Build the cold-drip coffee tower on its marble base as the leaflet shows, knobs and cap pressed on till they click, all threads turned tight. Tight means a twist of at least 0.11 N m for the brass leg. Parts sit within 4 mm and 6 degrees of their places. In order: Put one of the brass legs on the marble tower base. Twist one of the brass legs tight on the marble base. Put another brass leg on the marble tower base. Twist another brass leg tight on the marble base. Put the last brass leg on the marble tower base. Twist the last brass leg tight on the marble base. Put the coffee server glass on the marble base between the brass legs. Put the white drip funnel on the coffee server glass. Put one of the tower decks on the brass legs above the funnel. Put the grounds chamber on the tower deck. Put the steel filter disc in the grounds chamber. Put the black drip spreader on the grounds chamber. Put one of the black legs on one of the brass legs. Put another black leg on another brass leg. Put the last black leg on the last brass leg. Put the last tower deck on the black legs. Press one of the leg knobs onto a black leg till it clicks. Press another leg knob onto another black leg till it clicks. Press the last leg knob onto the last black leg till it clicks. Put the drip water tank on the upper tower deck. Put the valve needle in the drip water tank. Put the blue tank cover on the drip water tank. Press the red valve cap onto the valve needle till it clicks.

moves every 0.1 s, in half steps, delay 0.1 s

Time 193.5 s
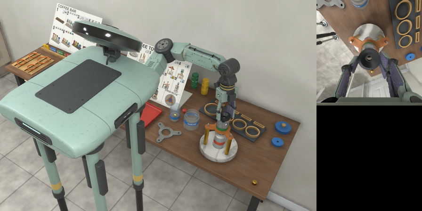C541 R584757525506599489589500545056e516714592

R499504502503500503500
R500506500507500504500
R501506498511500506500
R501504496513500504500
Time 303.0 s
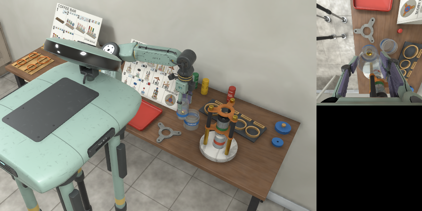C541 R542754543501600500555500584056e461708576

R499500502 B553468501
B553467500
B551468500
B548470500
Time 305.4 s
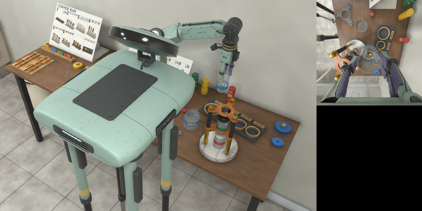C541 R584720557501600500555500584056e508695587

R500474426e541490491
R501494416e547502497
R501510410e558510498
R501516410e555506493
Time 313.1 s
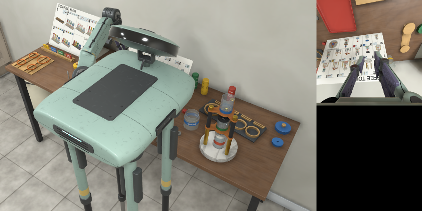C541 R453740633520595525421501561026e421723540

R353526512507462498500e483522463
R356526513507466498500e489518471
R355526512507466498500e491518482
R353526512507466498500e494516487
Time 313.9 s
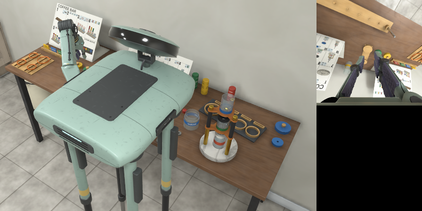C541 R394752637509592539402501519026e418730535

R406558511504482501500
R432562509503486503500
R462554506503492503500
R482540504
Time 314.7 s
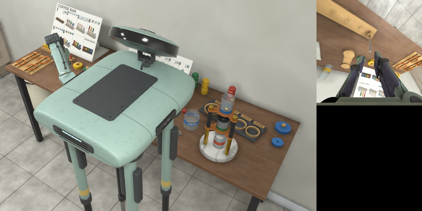C541 R374770639503590542400500506026e418740539

hold
hold
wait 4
R501498503
hold
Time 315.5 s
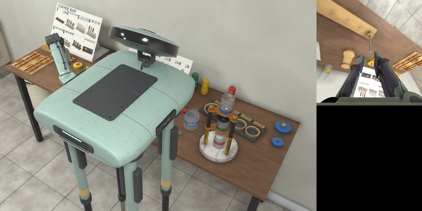C541 R375770639503590542400500506026e418740539

hold
hold
R497512501
R497524503
R499540504
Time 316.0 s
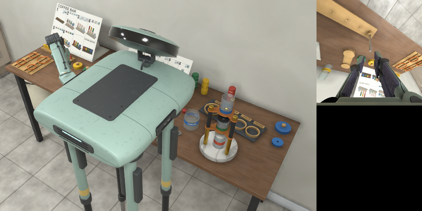C541 R374770639503590542400500506026e418740539

R499548504e498522493
R499540502e497518491
R500524500500500500474e497512495
R500512500e499506496
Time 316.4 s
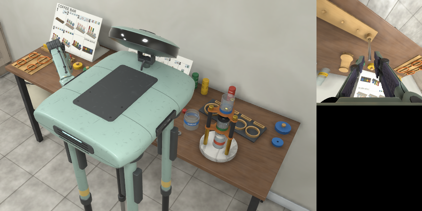C541 R374779640503590543400500506026e417745538

hold
R500502500
hold
hold
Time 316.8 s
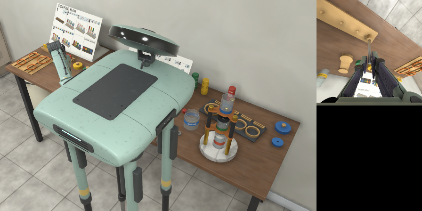C541 R374781640503590542400500506008e417745538

hold
hold
hold
R500480500
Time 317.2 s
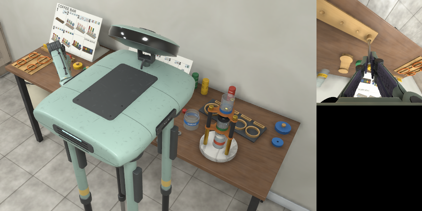C541 R374781640503591542400500506007e417745538

R500458500
R502448501
R502452501
R500472500
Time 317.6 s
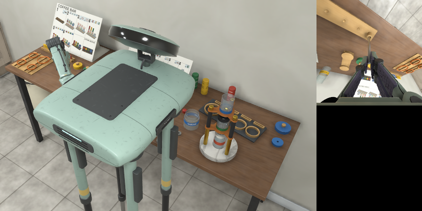C541 R374773640503590542400500506007e418741540

hold
hold
R500500500
R500498500
R503486499
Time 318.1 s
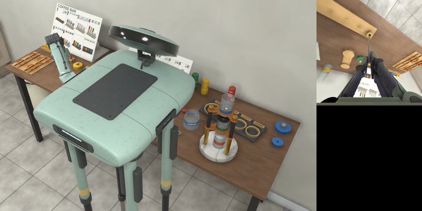C541 R374770640503591542400500506007e418740540

R509474499500504500500
R534464494500510500500e498482487
R561458489500514500500e492482468
R591458480500520500500e488492454
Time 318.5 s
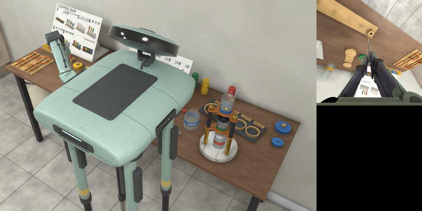C541 R379765639504590542401500511007e417737537

R616464476500526500500e488504454
R629476474499530497500e491508459
R631478474499532497500e494506468
R632480472499534497500e496516482
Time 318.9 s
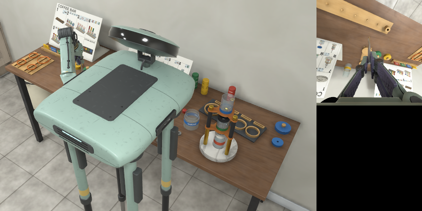C541 R404757634512590541404499529007e415737527

R630480472499534497500e497528501
R630478470499536497500
R630476464499540497500
R628474459499540497500e501502504
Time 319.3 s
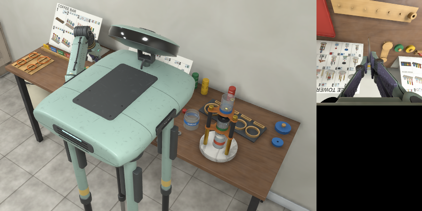C541 R431753628521591537415499552007e415742527

R627472454498542499500e501482498
R624472451498542499500e501480503
R621472448499542497500e504486514
R620470443499542497500e504494520
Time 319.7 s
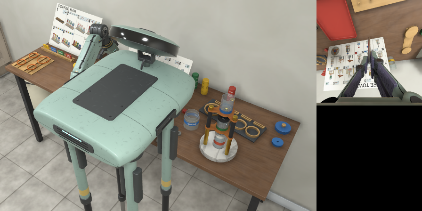C541 R458747618531591528434499575007e415739528

R620468437499544497500e506492527
R617466434499546497500e508484532
R611466432498546499500e510484539
R611464427498544499500e513476542
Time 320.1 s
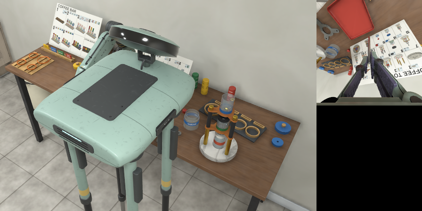C541 R483740604539591517461500592007e417735534

R609464427499544497500e516474546
R610462425499546497500e520472553
R606460428499544497500e528464560
R605458427499542497500e535458565
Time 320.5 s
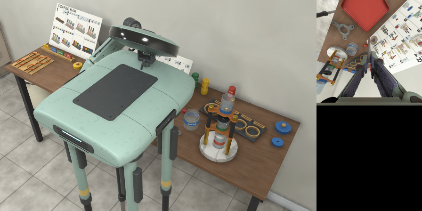C541 R504734590542591505489500599007e420730542

R604454423499542497500e545450568
R602452422498542499500e556450578
R598450423498542499500e567454584
R598446421499542497500e577446579
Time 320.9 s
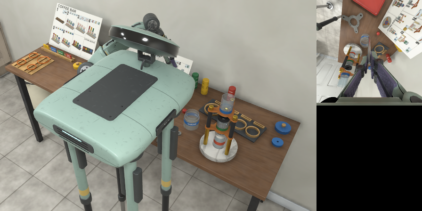C541 R528723572540591490523500597007e433717561

R598444421499540497500
R594442420499538497500e611458590
R593438419499536497500e637472601
R589440422499534497500e659478593
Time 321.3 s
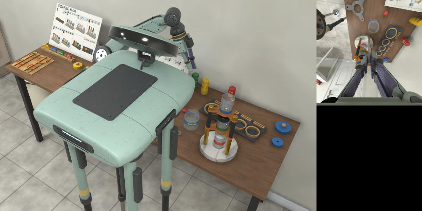C541 R548711555536591479550500586007e457707579

R589440422499534497500e669476574
R590440420499532497500e674472548
R588442420500528500500e675470525
R579456427500524500500e656480508
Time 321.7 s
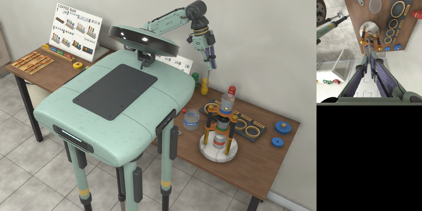C541 R565699541531591471568500573007e485702589

R570470437499520497500e628486496
R556492451499514497500e585492493
R539510467499508497500
R523518480499506497500
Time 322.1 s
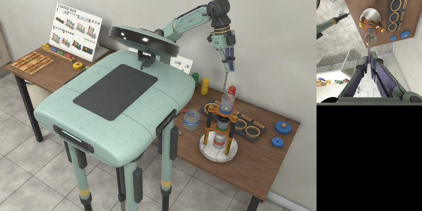C541 R580693527526591467578500562007e512698589

R511520493500504500500
R502516501500502500500
R499508502
hold
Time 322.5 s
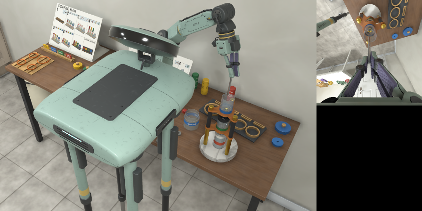C541 R583697524525590466580500560007e515700590

hold
hold
R503512499
R504526499
R504540499
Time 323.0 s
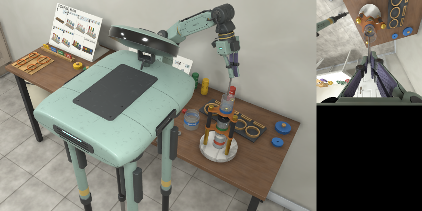C541 R583698524525591466580500560007e515700590

R502546501e489524515
R499548502e487524515
R499546502e491526514
R500536500e494522511
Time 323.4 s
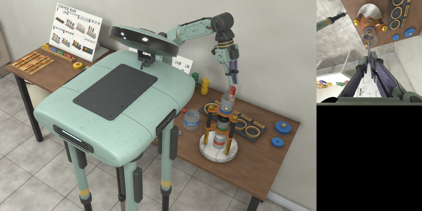C541 R584709524525590466580500560007e513707594

R500526500e496514507
R500514500
R500508500
hold
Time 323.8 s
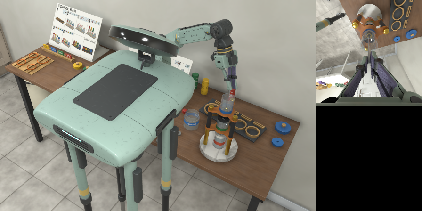C541 R584714524525590466580500560007e512709595

hold
hold
R500502500
R498508499
R497510501
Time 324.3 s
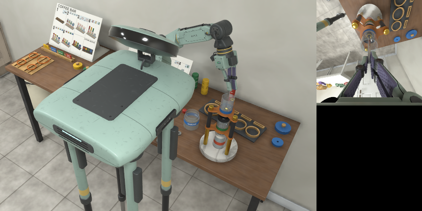C541 R584715524525591466580500560007e512710595

R499510502
R500510500
R500510500
R500510500
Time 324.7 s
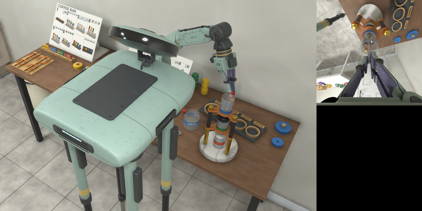C541 R584717524525591466580500560007e512711596

R500510500
R500510500
R500510500
R500510500
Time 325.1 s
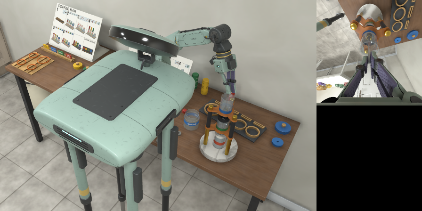C541 R584719524526590466580500560007e512713597

R500510500
R500510500
R500510500
R499510502
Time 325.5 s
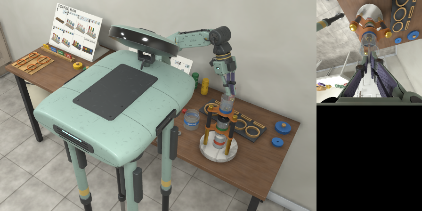C541 R584722524526590466580500560007e512714597

R499510502
R500508500
hold
hold
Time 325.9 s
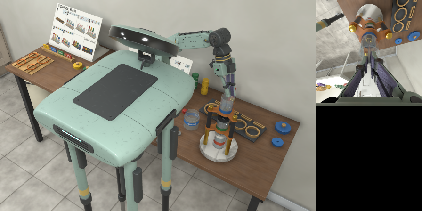C541 R584723524525590466580500560007e511715597

hold
R500500500500500500511
hold
hold
hold
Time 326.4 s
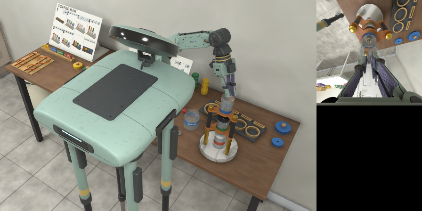C541 R584723524526590466580500560018e511715597

R500494500e497492497
R500482500e497486495
R498466499e503478491
R498452499e508472488
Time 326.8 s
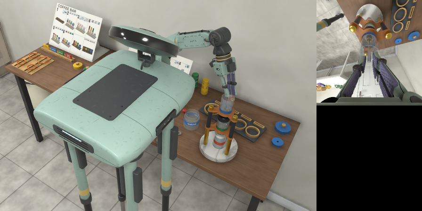C541 R584721524526590466580500560018e511712596

R504454499e511472487
R511472497
R525498494502500501500
R544522489504500501500
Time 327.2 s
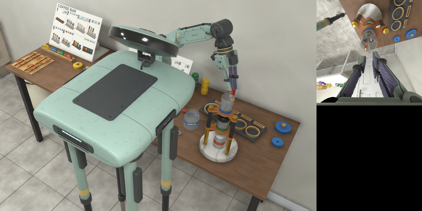C541 R585713524525591466580500560018e514708594

R558546484505500504540
R567562482505500504540e563514494
R574568481505500504540e576528494
R577572479507500504540
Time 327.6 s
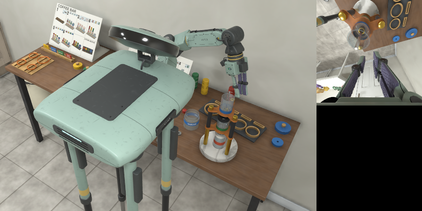C541 R596721521523592469580500560025e523709593

R577574484507500504540
R578572488508500503534
R578574494509500503500
R578576501509500505500e556512477
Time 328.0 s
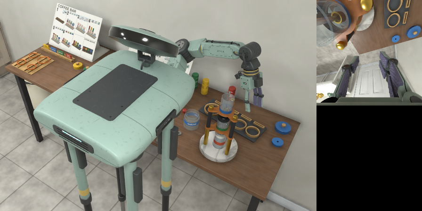C541 R615739517518595474581500559064e542714588

R576574506509498505500e552514477
R574572512509498503500e552522477
R576574519509500503500e550526477
R576576525507500504500e548526476
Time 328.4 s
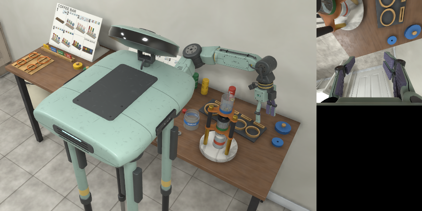C541 R631755519514597481580500559076e554718583

R574574531507500504500
R569574534509500503500
R568578536509498503500
R565580532508498503500e541536474
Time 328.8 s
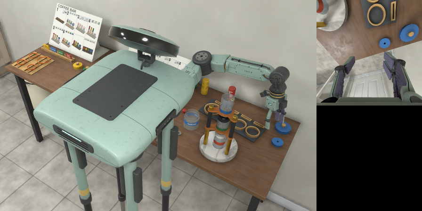C541 R647771525509599486581501559076e564725577

R559584530508500503500e537534472
R550588527508500503500e534536474
R537584521e525540483
R525574515502500501500e516534489
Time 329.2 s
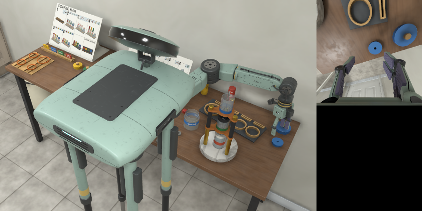C541 R658789531506599491580500560076e572733571

R512558508502500501500e511526493
R506536502e504522499
R502522501e499512502
R500512500e499506502
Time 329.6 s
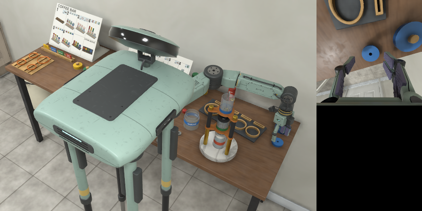C541 R661799533505599492580501559076e573737570

R499506502
hold
hold
hold
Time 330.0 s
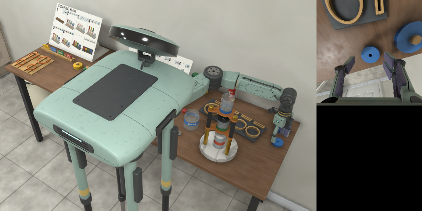C541 R661801533506599492580500559076e573738571

R503508499
R504516499
R504528501
R504532501
R502528501
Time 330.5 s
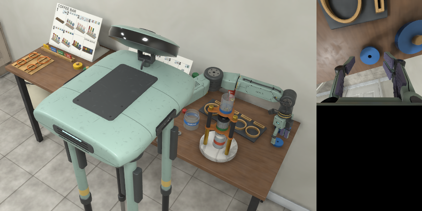C541 R662805533506599492580500560075e574741570

R502518501500500500474
R500510500
R500506500
hold
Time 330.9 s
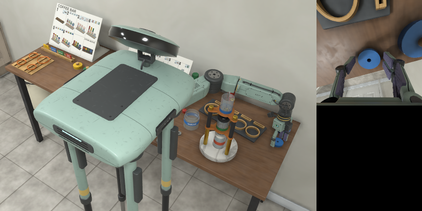C541 R662808533506599491580500559067e574743570

hold
hold
hold
R500500500500500500493
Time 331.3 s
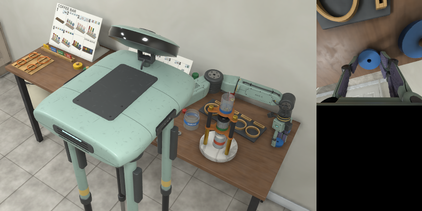C541 R662809533506599492580500559056e574743570

R500500500500500500504
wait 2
R500486500
R500472500
R500464500e498476499
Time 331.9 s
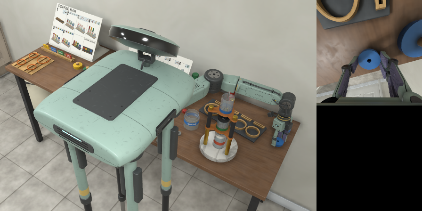C541 R662806533506599492580500559055e574742570

R500466500
R500478500
hold
hold
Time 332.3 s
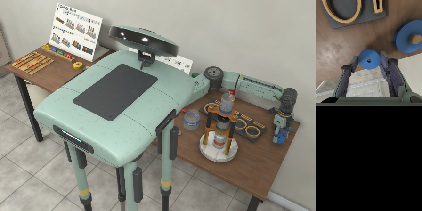C541 R662801533506599492580500559055e574739570

hold
R500488500
R500472500
R498444499
R496422501e497460497
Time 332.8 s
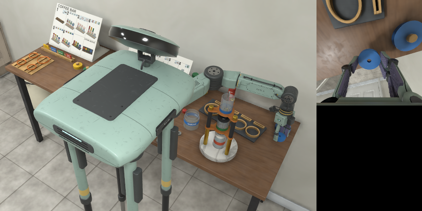C541 R662795533506599491580500559055e573736570

R492404499e493446496
R485398499e491446497
R477398499e485446499
R470400496
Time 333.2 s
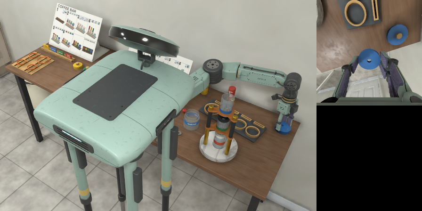C541 R659776533506599492580500560055e572727570

R461400495
R453406495
R445412494e464452513
R437414492e457450515
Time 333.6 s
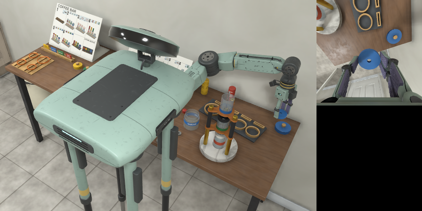C541 R649753532507599492580500560055e564714572

R429422491e454456518
R423426491
R418432492
R415438490
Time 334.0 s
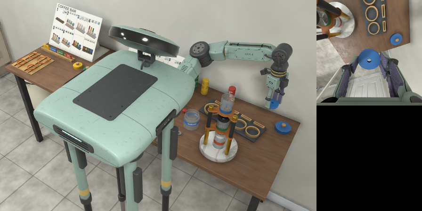C541 R633736530507599492580499560055e554706577

R413442490e443468519
R413442490499500502500e442466516
R409440488e442470514
R411444489e446476511
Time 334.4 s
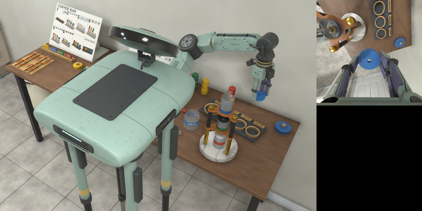C541 R616725528507599492580499560055e544700580

R410444491e446478509
R410446491e449478508
R415454490e451482507
R421464490
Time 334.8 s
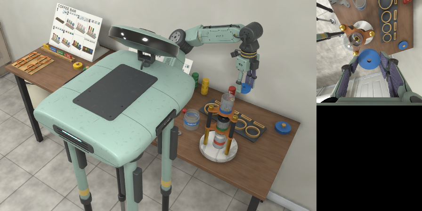C541 R597713526507599492580499560055e532695582

R437484492
R453502495
R473514497
R488518498
